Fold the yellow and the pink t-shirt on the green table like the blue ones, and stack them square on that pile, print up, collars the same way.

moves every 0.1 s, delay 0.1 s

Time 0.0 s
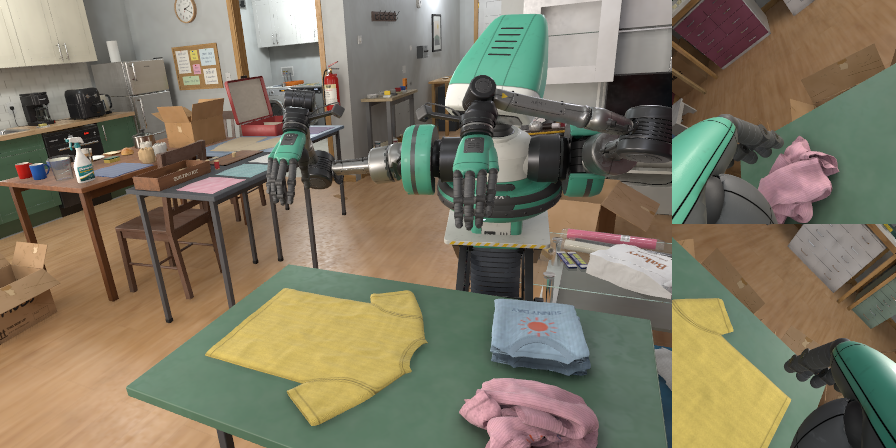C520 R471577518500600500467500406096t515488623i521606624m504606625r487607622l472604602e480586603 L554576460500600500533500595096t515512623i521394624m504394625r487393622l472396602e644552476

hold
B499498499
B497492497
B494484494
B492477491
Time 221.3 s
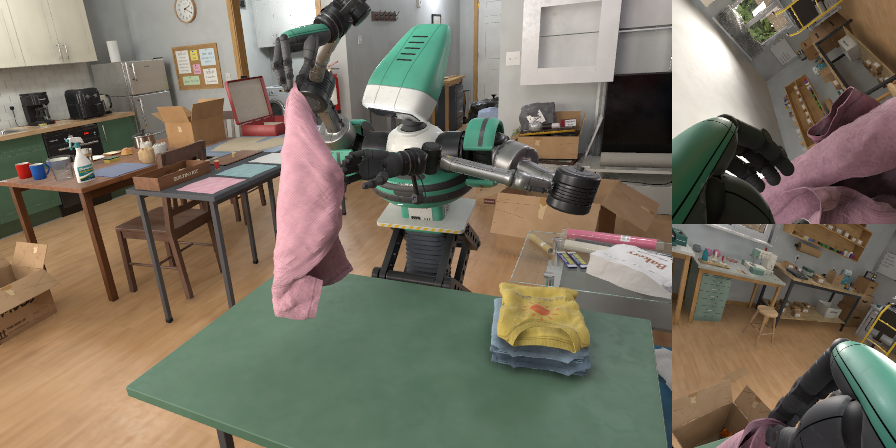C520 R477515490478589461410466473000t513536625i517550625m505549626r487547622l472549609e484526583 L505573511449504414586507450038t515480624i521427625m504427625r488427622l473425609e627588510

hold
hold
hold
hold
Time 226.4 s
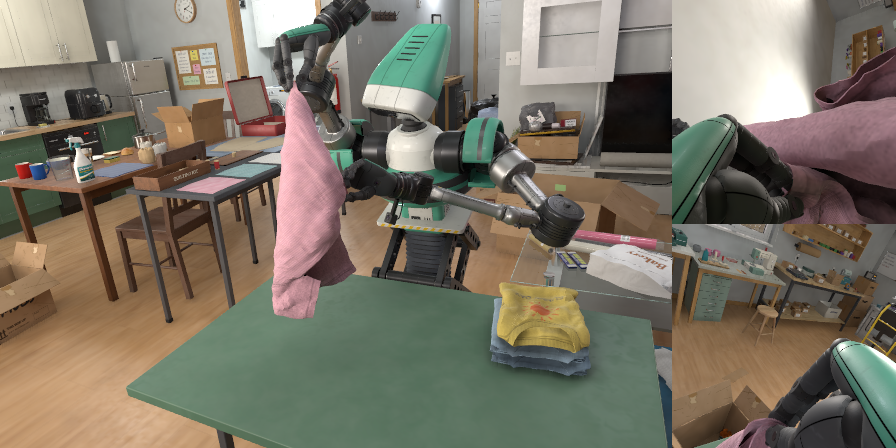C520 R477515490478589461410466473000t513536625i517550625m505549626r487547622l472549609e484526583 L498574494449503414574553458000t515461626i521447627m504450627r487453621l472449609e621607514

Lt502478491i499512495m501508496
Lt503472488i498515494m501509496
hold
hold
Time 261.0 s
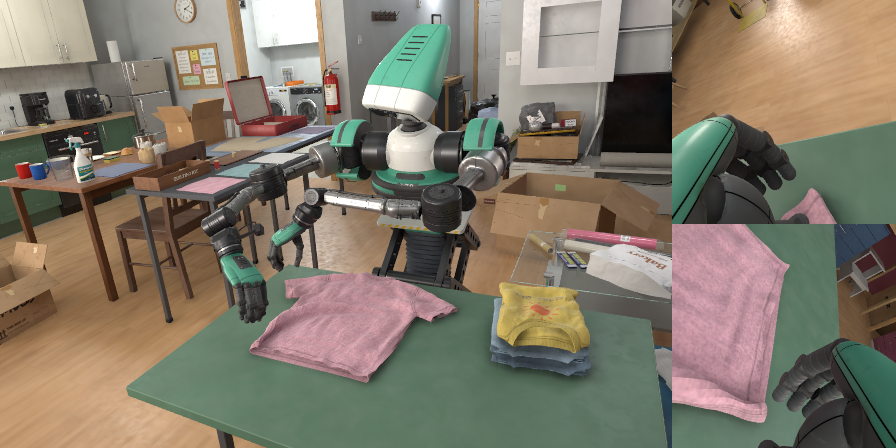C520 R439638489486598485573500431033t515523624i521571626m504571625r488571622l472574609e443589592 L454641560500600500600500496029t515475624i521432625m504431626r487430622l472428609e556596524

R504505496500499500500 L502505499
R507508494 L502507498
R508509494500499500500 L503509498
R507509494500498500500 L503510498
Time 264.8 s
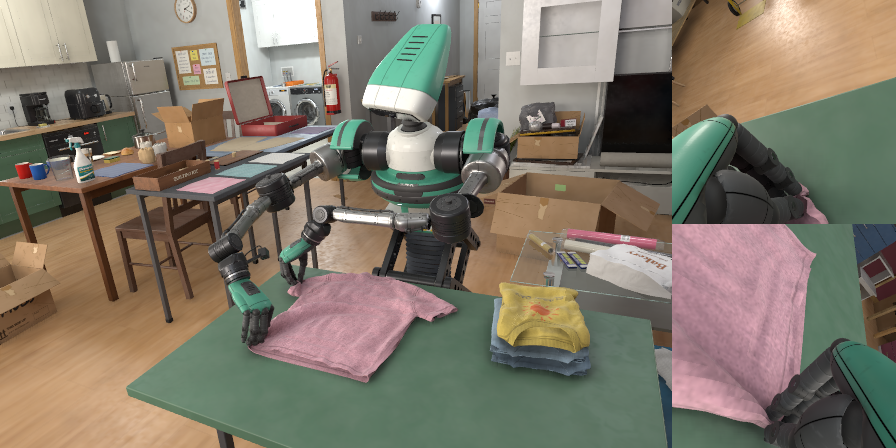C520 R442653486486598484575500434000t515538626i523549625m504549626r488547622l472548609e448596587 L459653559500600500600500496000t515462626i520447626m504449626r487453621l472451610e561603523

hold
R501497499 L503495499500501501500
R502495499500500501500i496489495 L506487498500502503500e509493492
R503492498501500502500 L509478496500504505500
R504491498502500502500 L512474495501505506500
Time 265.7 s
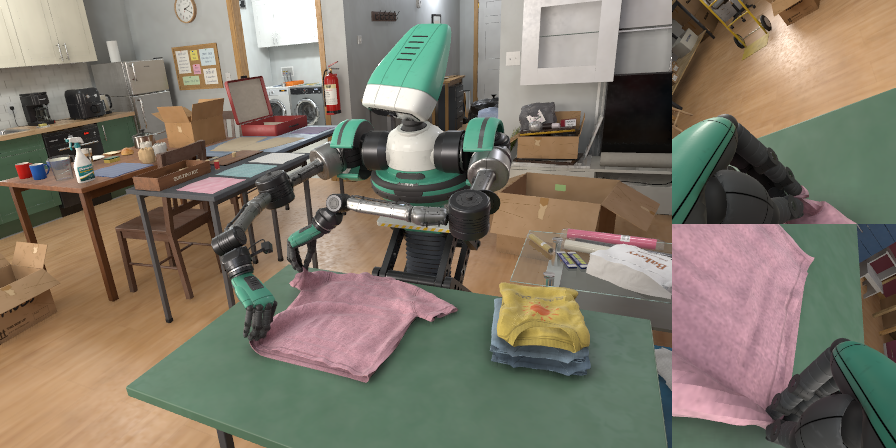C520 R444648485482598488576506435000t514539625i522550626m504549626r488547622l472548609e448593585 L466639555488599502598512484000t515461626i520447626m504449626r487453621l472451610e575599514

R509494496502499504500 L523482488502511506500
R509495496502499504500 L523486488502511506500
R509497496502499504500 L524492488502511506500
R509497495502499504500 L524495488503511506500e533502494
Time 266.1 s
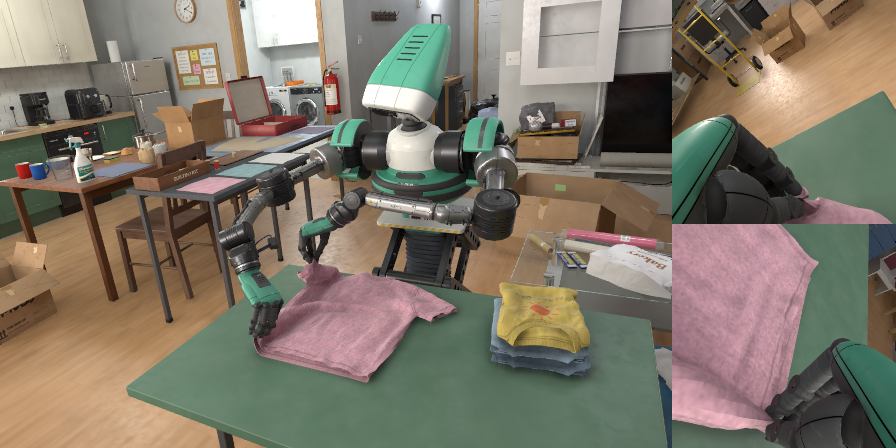C520 R447646483476597490576512436000t514539625i522550626m504549626r488547622l472548609e450591583 L476631550479598507592522469000t515461626i520447626m504449626r487453621l472451610e588599510

R509497495503499505500e506492491 L525497487503511506500
R510498495503499505500e507492491 L525498487503511506500
R510498495502499504500e507494492 L526500487504511506500
R510500496502499503500 L526502487504512506500
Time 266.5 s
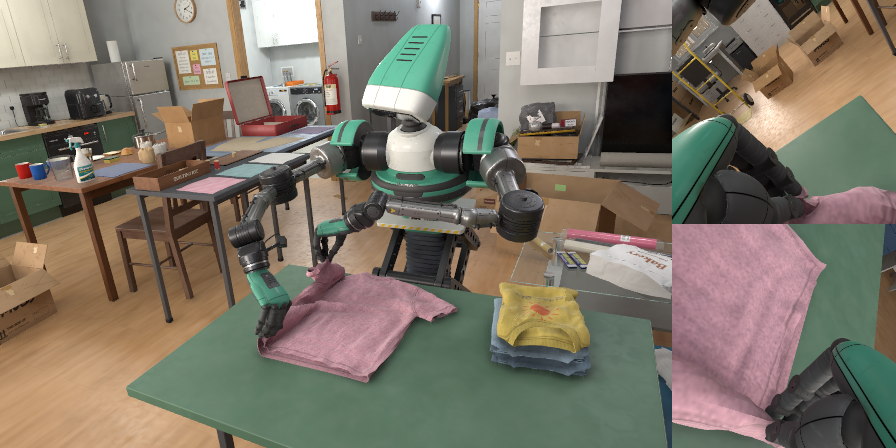C520 R451645481470595494576520438000t514539625i522550626m504549627r488547622l472548609e453588579 L486630545472595515584532456000t515461626i520447626m504448626r487453621l472451610e602602509

R510500496502499504500 L526506486504512506500
R510501495502499504500 L526510486504511506500
R510502495502499504500 L525513487504511505500
R510502495502499504500 L524515487504512505500
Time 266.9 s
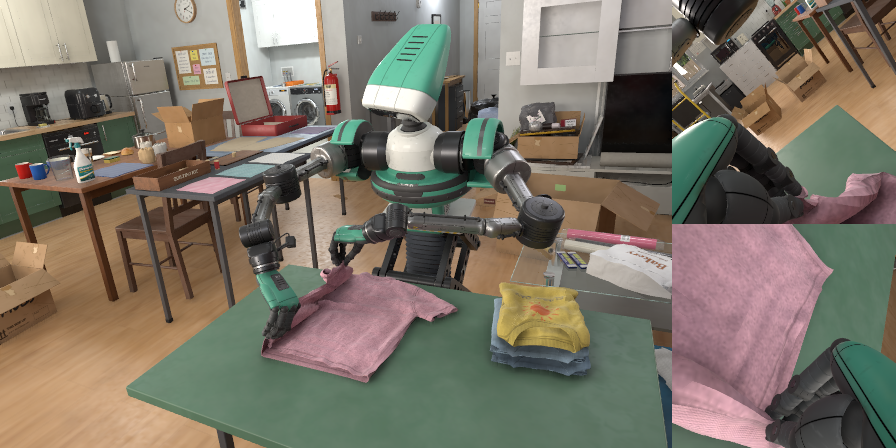C520 R455646479465594496575526440000t514539625i522550626m504549627r488547622l472548609e457587575 L497633539467591526572542445000t515461626i520447626m504448626r487453621l472451610e612608512

R510503495502499504500 L523516487504512505500
R510504495502499504500 L521518488505511505500
R510505495502499505500 L520520489506511505500
R509505495502500505500 L518521491505511505500
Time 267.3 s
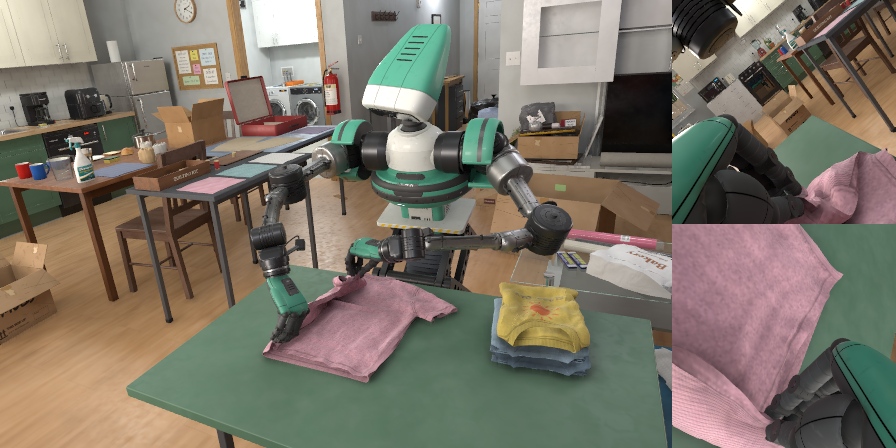C520 R459647477459591498575532442000t514539625i522550626m504549627r488547622l472548609e461587571 L506640534465586538559551437000t515461626i520447626m504448626r487453621l472451610e616615516

R508505496502500504500 L513517493504508503500e498506503
R505503498 L508512496503505502500e497502501
R502501500500500501500 L504506498501503501500
R501500500 L501502500
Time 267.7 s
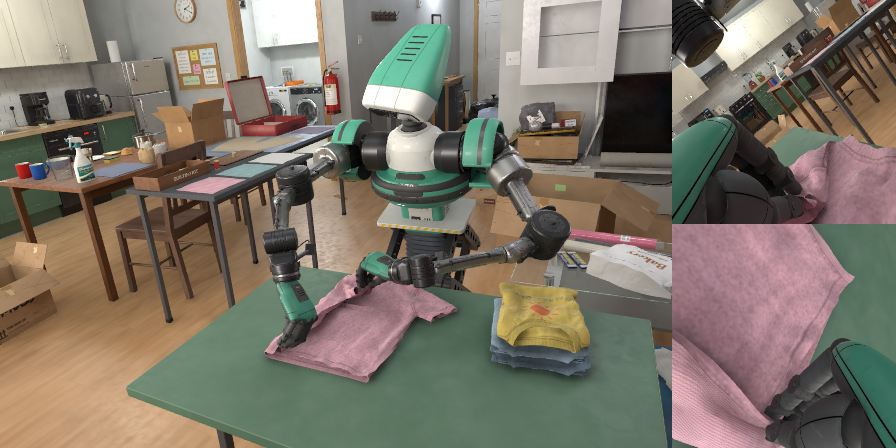C520 R462649475455589500573537442000t514539625i522550626m504549627r488547622l472548609e465587569 L511646531465582546549558435000t515461626i520447626m504448626r487453621l472451610e615617518

hold
hold
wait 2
Rt503522492i498488495l500501500 L501499500
Rt502514494i498494497m500498497r499505500l499505501 L502500499t501486494i501507497m500502497r500495501l499496500
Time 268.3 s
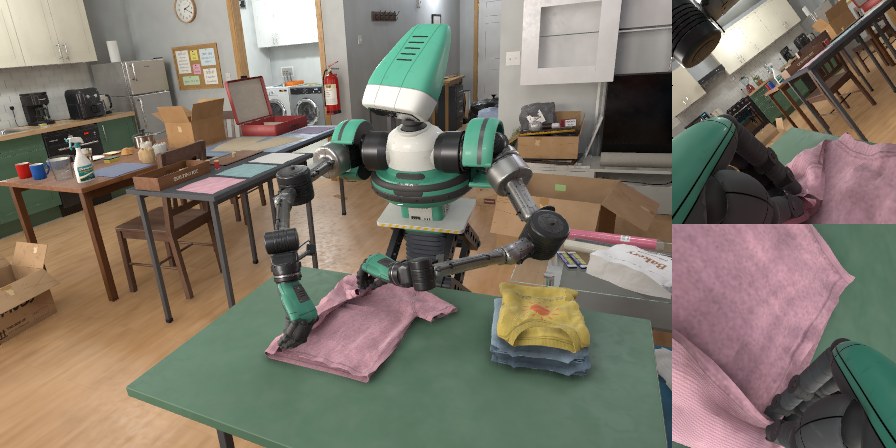C520 R462649475455589500573537442000t514539625i522550626m504549627r488547622l472548609e465587569 L511646531466582546549557434000t515461626i520447626m504448626r487453621l472451610e615617518

R501500500t501500498i499509501m500509499r499513500l499512501 L503500499t500500498i501495500m500493499r500492500l499490501
Rt501490499i499514500m500512498r500516500l500516500 L503500499t500510499i501488500m500486500r499484500l499483501
R502499499t501487500i499518501m501515500r501511500 L503500498t500513500i500486500m500487500r501488500l500488500
R502499499500500499500i499510499r501508500 L503500498t500512500i500491499r501490500l500490499
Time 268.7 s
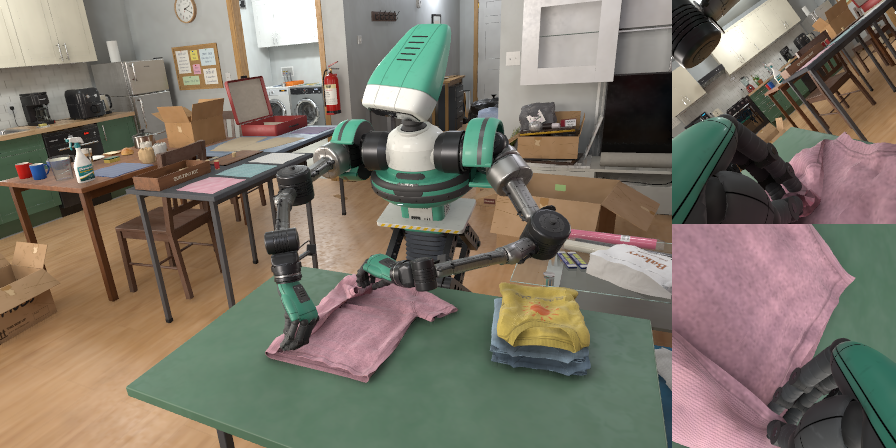C520 R462649475455589500573537442008t515536624i522560626m504559625r487560622l471562610e465587569 L512646531466582546549557434010t515465624i521440626m504439626r487442621l471438611e616617518

Ri499503499l501505500 L504500498t500505500r501494500l501495499
Rt500499500m500501500l501503500 L503500499l501497499
R501500500499500500500 L502500499
L502500500i500501500m500501500
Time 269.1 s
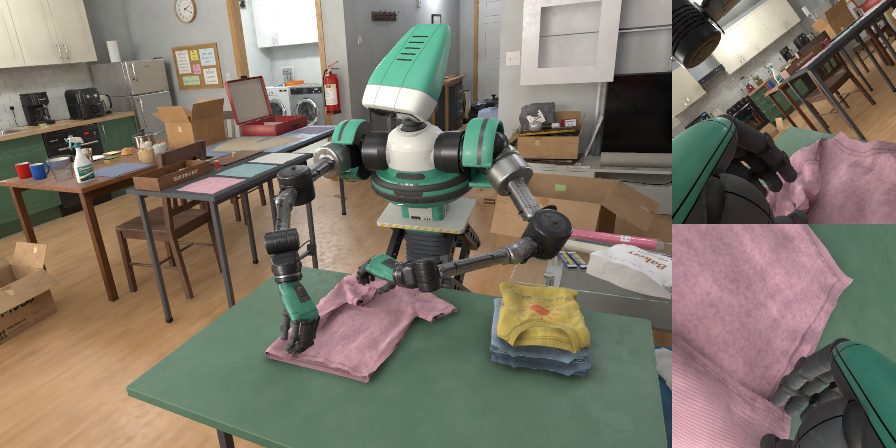C520 R463649475456590500573536442024t515528624i521566625m504566625r488566622l473568610e465587569 L514647530466582546549557434024t515473624i521434625m504434625r488434621l472432609e617617518

hold
hold
hold
R505499497499500498500 L507499495499499499500
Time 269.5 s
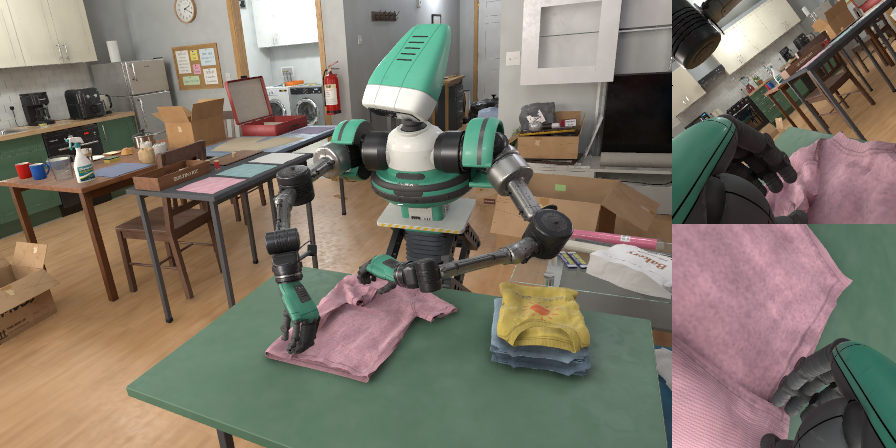C520 R463649475456590499573536442023t515528624i521566625m504566625r488566622l473568609e465587569 L514647530466582546549557434023t515473624i521435625m504435625r488433621l472432609e617616518

R511499494498501497500 L515499490499497499500
R516498493497501496500 L522499486498496498500
R518497494497502495500 L525498484497495497500
R517493496497503494500 L524493483495493495500
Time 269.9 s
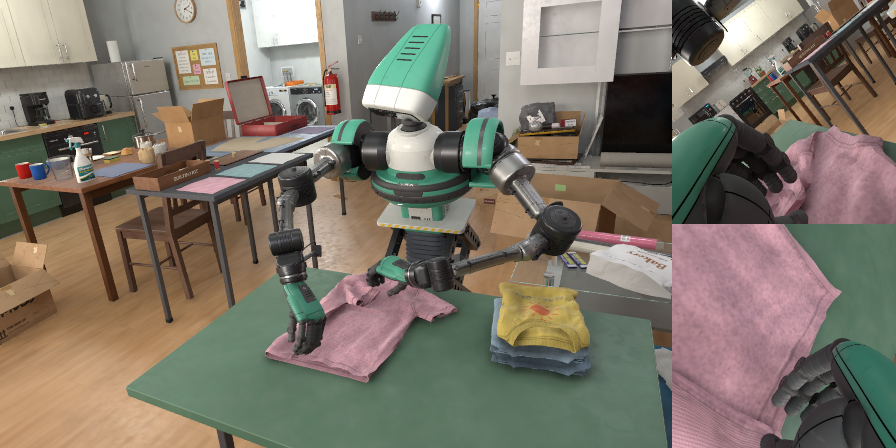C520 R469649472461592497574529440023t515528624i521566625m504566625r488566622l473568609e466588568 L522646524466584541554554436023t515473624i521435625m504435625r488433621l472432609e625614519

R515488499498505493500 L522488483494490494500
R512481502498506493500 L519483482493489493500e526476501
R510478505498506492500 L518481482492489492500
R508479509499505492500e483491511 L516481481493488492500
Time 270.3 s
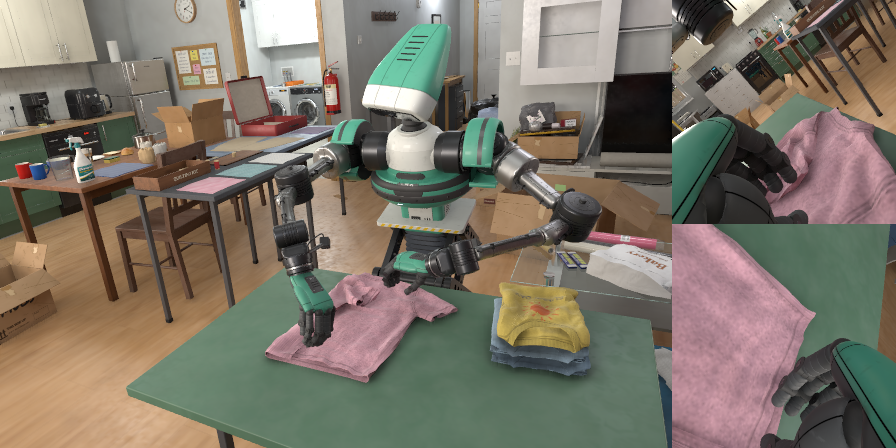C520 R475642472470595496572520433023t515528624i521566625m504566625r488566622l473568609e462586571 L531640516469591527569541440023t515473624i521435625m504435625r488433621l472432609e636605519

R505481512500505493500 L515484479493488493500
R504481515500505493500 L514485477493488493500
R505482519500505493500 L512485475493488493500
R506482523500505493500 L510485474493488494500
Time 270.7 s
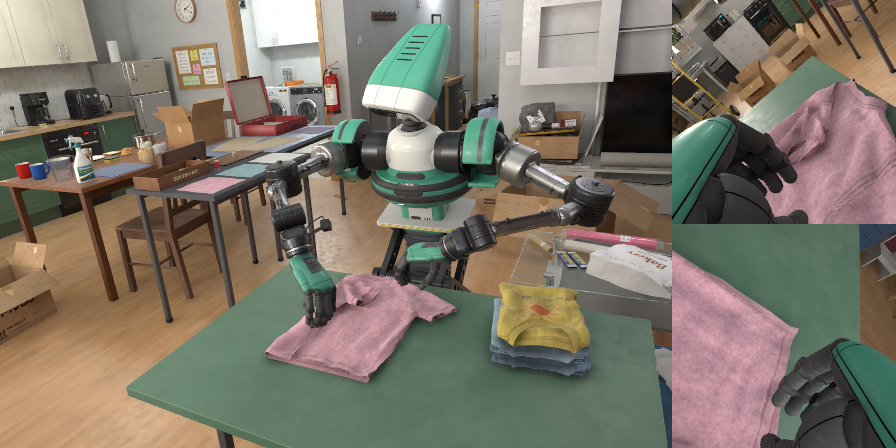C520 R478634478480598498568512428023t515528624i521566625m504566625r488566622l473568609e454584577 L537634505475596512582528451023t515473624i521435625m504435625r488433621l472432609e642597520

R507483525500505494500 L509486474493488494500
R506487521500504495500 L506490479494491495500
R504492515501503497500 L504494486496494497500
R502496508501501498500 L502497493498497498500
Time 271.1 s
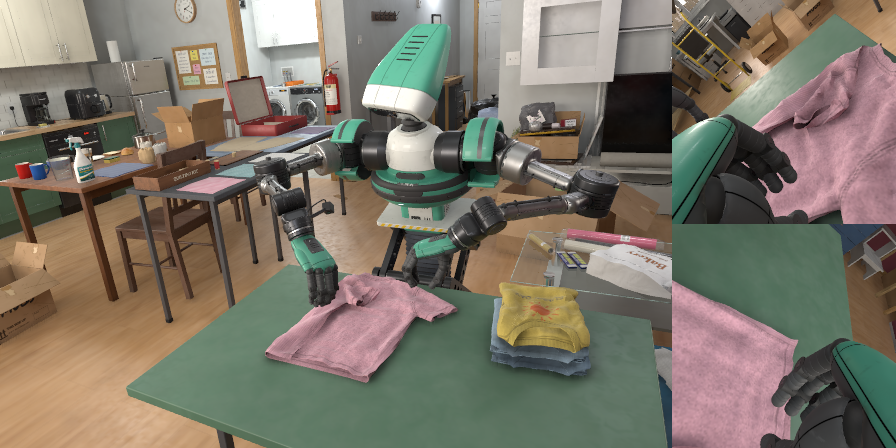C520 R480629487487599498564507423023t515528624i521566625m504566625r488566622l473568609e447583585 L540630496481598501590518460023t515473624i521435625m504435625r488433621l472432609e644594520

hold
R500500500
L500500500
hold
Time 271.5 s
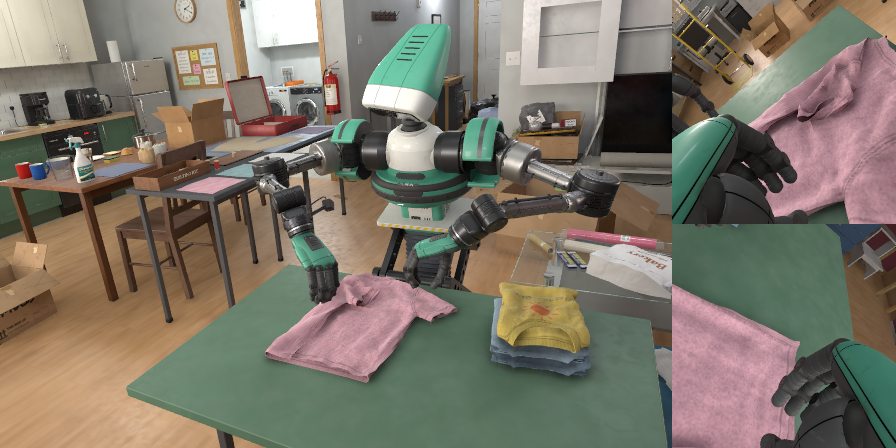C520 R481628488488599498564507424023t515528624i521566625m504566625r488566622l473568609e446583586 L540630495482598501591517461023t515473624i521435625m504435625r488433621l472432609e644594520

hold
R501500509t500497500i500503500m500503500r500504500l500503500 L498499495499499500500t500503500i500496500m500496500r500497500l500497500
R503501519501499500500 L496498488
R504503527502499499500e487498518 L493497483498498499500i500497500m500497500
R506505531503498499500 L491497480498497498500
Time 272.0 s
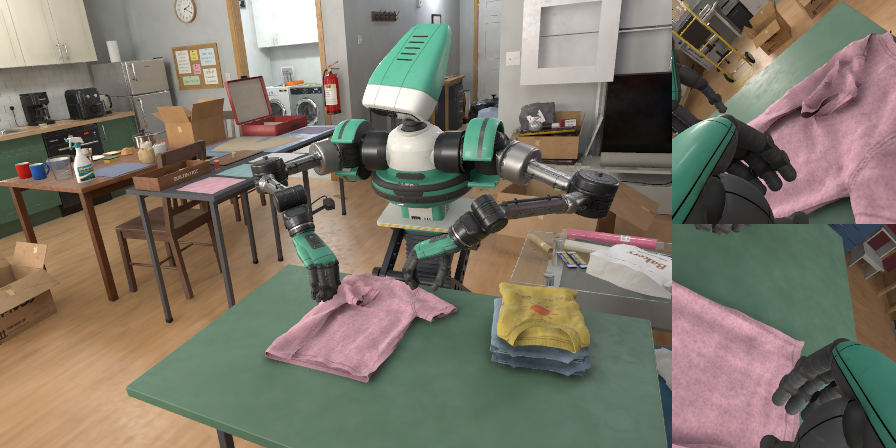C520 R481629493488599499565507424028t515526624i521569625m504569625r488569622l473571609e443583590 L539629492482598499591517462029t515475624i521431625m504431625r488431621l472429609e641594519

R507507533503498499500 L491498478498497498500
R508508533503498499500 L491498478497497499500
R508509532502498499500 L491499478497497499500e486498492
R509510531502498499500 L491499479497497498500
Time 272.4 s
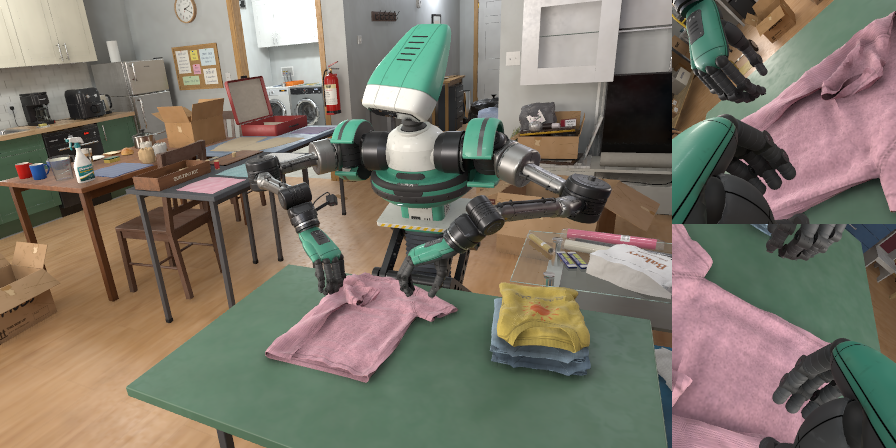C520 R485632507489599502567509426029t515525624i521569625m504569625r488570622l473571609e438584600 L535629482484599495593513466029t515475624i521431625m504431625r488430621l472429609e634595515

R509511530503498499500 L491499479497497498500
R510512529503498499500 L490500479497497499500
R512515531503497499500 L489500479498497499500
R514519532503497500500e495503515 L488500480498497498500
